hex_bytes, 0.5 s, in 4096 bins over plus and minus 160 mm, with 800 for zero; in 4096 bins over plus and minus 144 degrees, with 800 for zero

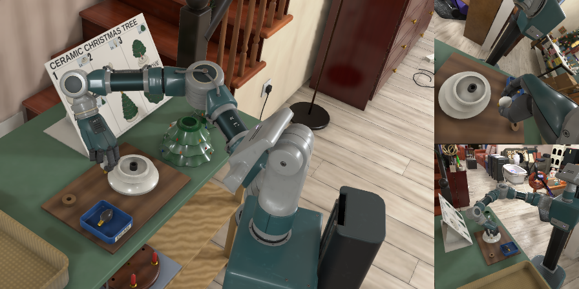R -188 965 1012, -1 100 0, 66 0 -75, 19, tips 15 29 124, 24 63 125, 6 65 125, -10 40 60, -21 40 54. Camera 1075, 7 65 76, 99 -11 0

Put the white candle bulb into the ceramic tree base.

BAA8787DD80180472AF558008008008007FA7F480080080080280C7E07FC80D7E3
